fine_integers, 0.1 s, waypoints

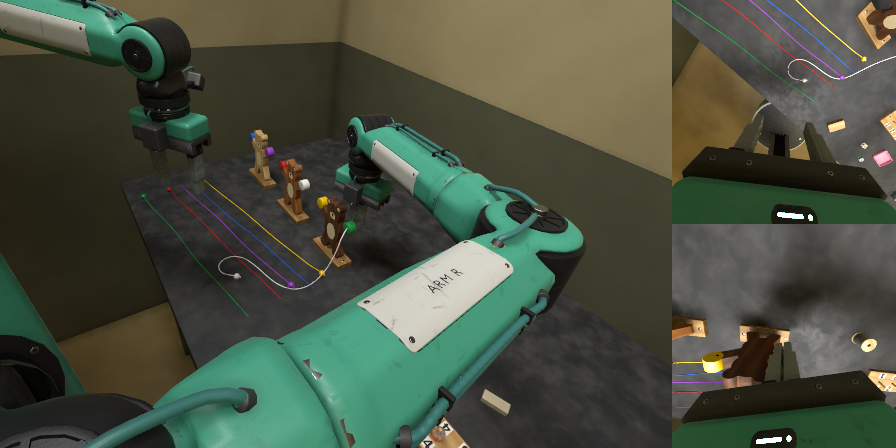R 706 -205 115, 0 1 -100, -29 -96 -1, 1. L 497 61 250, 0 -1 -100, -1 -100 1, 60. Camera 81 -345 596, 76 23 -61, 35 -93 10
70552,-20500,11514,-30999,4636,-56,147,49697,6129,24984,31331,-188,-30,6000

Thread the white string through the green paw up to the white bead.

70557,-20554,11465,-31022,4660,-91,0,49712,6059,25010,31324,-331,59,6000
